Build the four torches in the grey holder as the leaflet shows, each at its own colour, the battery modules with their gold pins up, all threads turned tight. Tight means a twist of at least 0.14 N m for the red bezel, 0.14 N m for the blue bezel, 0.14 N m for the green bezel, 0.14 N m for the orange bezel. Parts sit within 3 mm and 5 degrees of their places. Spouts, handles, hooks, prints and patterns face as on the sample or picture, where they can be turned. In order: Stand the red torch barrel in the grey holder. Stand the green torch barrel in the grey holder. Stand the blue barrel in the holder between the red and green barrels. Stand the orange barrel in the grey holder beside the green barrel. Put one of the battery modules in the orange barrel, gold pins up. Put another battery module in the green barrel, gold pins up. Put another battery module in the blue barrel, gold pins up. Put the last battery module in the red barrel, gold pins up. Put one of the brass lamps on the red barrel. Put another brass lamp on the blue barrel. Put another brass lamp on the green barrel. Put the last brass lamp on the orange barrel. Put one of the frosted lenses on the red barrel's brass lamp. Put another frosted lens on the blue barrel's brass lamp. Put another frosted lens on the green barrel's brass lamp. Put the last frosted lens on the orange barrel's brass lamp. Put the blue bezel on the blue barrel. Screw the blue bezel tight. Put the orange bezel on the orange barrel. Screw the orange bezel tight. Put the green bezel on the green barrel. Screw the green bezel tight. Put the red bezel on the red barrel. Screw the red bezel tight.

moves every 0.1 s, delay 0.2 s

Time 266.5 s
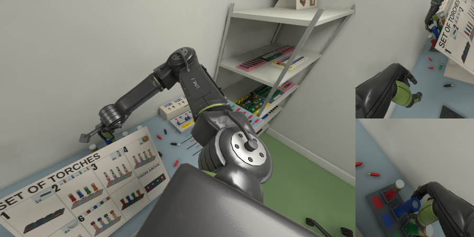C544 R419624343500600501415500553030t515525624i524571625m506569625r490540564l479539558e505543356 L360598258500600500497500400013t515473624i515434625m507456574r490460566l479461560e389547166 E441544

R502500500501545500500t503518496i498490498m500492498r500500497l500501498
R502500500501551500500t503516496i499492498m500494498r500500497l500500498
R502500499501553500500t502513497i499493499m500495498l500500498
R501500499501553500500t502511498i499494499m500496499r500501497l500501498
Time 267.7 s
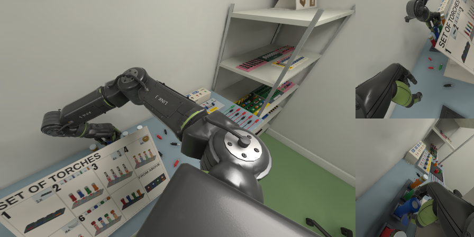C544 R420625342500600500584500555030t514524624i524570625m506568625r490542556l478542551e469551337 L360598258500600500497500400013t515473624i515434625m507456574r490460566l479461560e390547166 E441544

Rt502513498i499493499
hold
Rt501507499i500497500m500497500
Rt500500499i500500499m500500501
R502500501500496500500t500498500i500502500m500502500
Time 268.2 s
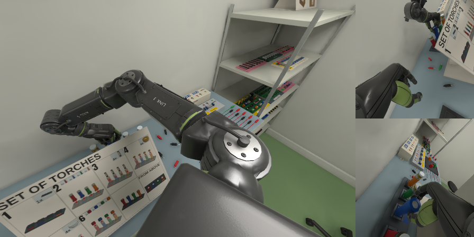C544 R420625342500600500588500547030t514524624i524570626m506568625r490543556l478542551e468552336 L360598258500600500497500400013t515473624i515434625m507456574r490460566l479461560e390547166 E441544

R502500501500489500500t500496500i500504500m500504500
R501499501500476500500i500504500m500504499
R502499501500460501500i500502500
R503499501499451500500
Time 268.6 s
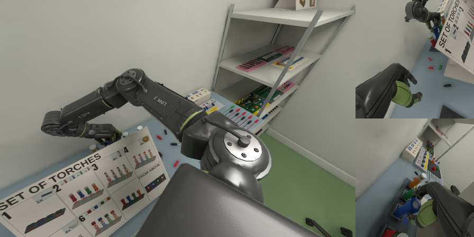C544 R420625342500600500582500558037t514520624i524573625m506571625r490543556l478542551e469552337 L360598258500600500497500400013t515473624i515434625m507456574r490460566l479461560e390547166 E441544

R502498501499448500500
R501498501499448500500e526483516
R501499501500449500500
R501499500499449500500
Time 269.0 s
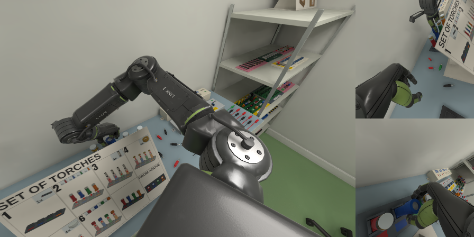C544 R420625343500600500521500598039t514519624i524574625m506573624r490543556l478542551e477545343 L360598258500600500497500400013t515473624i515434625m507456574r490460566l479461560e390547166 E441544

R500499500499449500500e541503521
R500498500499453501500m500502501r500499502l500499501
R500499500499462501500t501499500i500501500r500498506l501498505
R500498500500476501500r500499504l500499504e520505507
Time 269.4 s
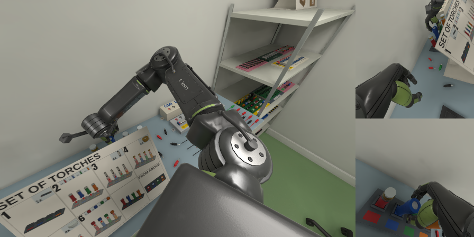C544 R419625343501600500446500584039t514519624i524574625m506573624r490543556l478542551e493541351 L360598258500600500497500400013t515473624i515434625m507456574r490460566l479461560e390547166 E441544

R500499500500490500500m500501500r501497504l501498504
Rr501498504l501498503
Rl501499504
Rr500500502l500500502
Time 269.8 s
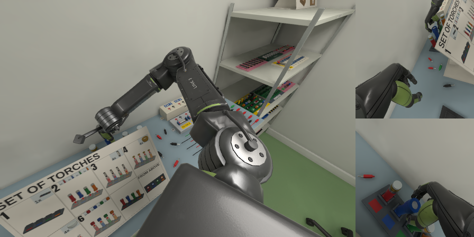C545 R419624343500600500423500564042t515518624i524575625m506575625r490540562l478539556e502542355 L360598258500600500497500400013t515473624i515434625m507456574r490460566l479461560e389547166 E441544

Rr499500502l500500501
Rt500505500i500495500m500495500r499501502l500500501
hold
Rt500505500i500495500m500495500
Ri500498500m500499500
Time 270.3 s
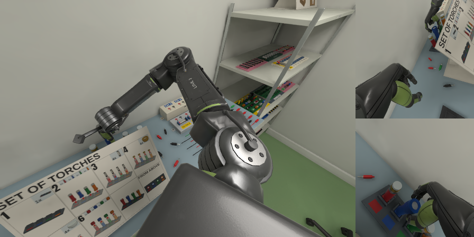C544 R419624343500600500424500565040t515519624i524574625m506574625r490539566l479539559e502542355 L360598258500600500497500400013t515473624i515434625m507456574r490460566l479461560e389547166 E441544

Rt501514497i499493498m500494498r500500498l500501498
Rt502520495i499490498m500492497r500500497l501500497
R501499500500503500500t502514496i499493498m500495498l501501497
R501499500500514500500t502515496i499491498m500493498r500500497l501501497
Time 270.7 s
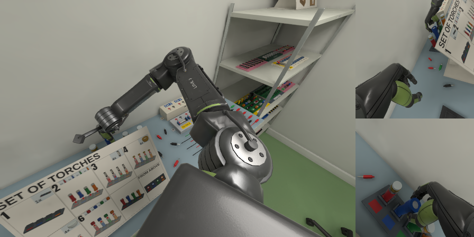C544 R419624343500600500424500565030t515524624i524570625m506569625r490540565l478539558e502542355 L360598258500600500497500400013t515473624i515434625m507456574r490460566l479461560e389547166 E441544

R502499499500527500500t501513497r500500497
R502499499501539500500i499492498m499494498r500500497l500500498
R502500499501547500500t502512498i499493499r500500497l500500498
R502500499501550500500l500500498
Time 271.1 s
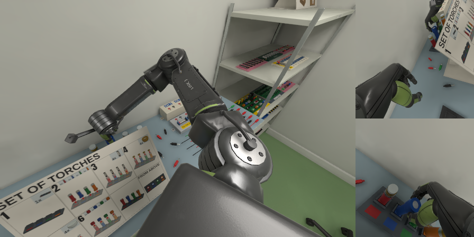C545 R419624343500600500445500584030t514524624i524570625m507569625r490540561l479540555e498543354 L360597258500600500497500400013t515473624i515434625m507456574r490460566l479461560e389547166 E441544

R502500499501550500500t503514497i499492499r500501497l500501498
R502500499501551499500l500501498
R501500499501550499500t502512497i499493498m500495499
R501500499501550500500t502510498i498494498m500496499r500501499l500501499e473513480
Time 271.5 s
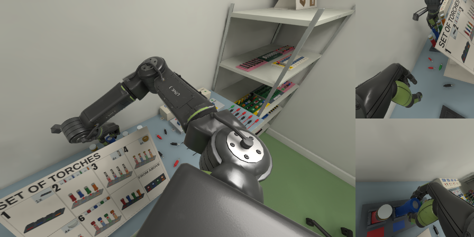C544 R420624343499600500518500598030t514524624i524569626m506568624r490541558l478541552e483547347 L360598258500600500497500400013t515473624i515434625m507456574r490460566l479461560e390547166 E441544

R502500500501549500500t502509499i499495499m500497500e475506479
R502500500500541500500i499496499r500501499e480501482
R501499500500530500500t503510498i499495499r500501499
R501499501500516500500t502509498r500501499e492502492
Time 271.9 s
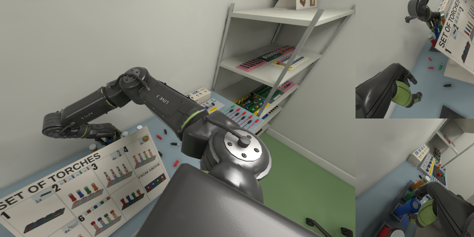C544 R420624342500600500580500560030t514523624i524569625m506568625r490542557l478542551e471551339 L360598258500600500497500400013t515473624i515434625m507456574r490460566l479461560e390547166 E441544

R502500501t502507499i499496499m500498499
Rt502506499i499497499r500500501l501499501
R502499501501500501500
Rt502508498i499496499
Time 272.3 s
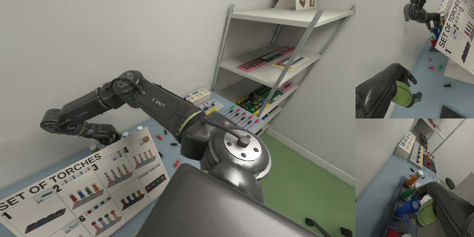C544 R420626342500600500591500542030t514523624i524570625m506568625r490542556l478542551e467552335 L360599258500600500497500400013t515473624i515434625m507456574r490460566l479461560e390547166 E441544

R502499501500500500500t502510498i500495499m500497499
Rt501508498i500496499
Rt500502500i500499500m500499500
R501499500500498500500t500498500i499501500m500501500
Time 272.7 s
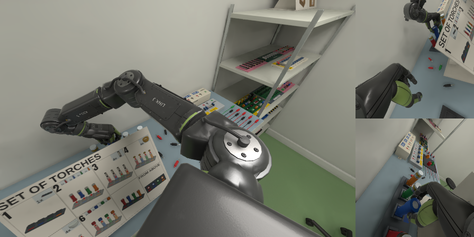C544 R420625342500600500591500542030t515523624i524570625m506568625r490542557l479541552e468552336 L360598258500600500497500400013t515473624i515434625m507456574r490460566l479461560e390548166 E441544

R502499500500492500500t500496500i499503500m500504500
R502500500500484500500t500495500i500505500m500505500
R502499501500469500500t500497500i500503500
R502499501499456500500
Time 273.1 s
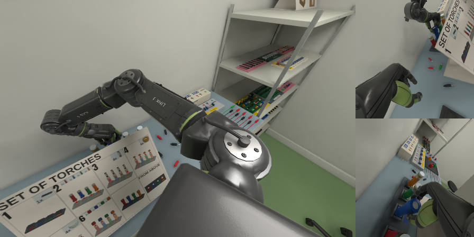C544 R420625342500600500587500550036t514520624i523572625m506571625r490542557l479541552e468552336 L360598258500600500497500400013t515473624i515434625m507456574r490460566l479461560e390547166 E441544

R502499501499450500500i500501500m500502500r500499502l500499502
R502499501500449500500t501500500
R501499501499449500500e526485516
R501499501499450500500r500500502l500500502
